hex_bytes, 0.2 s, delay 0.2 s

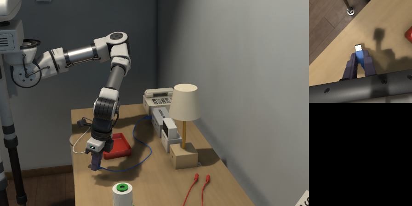R -202 693 1106, -20 98 6, 30 0 95, 15. Base. Camera 1494, 0 38 92, 100 0 0

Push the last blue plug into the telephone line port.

800A5273A75A806AA1EE0800800800
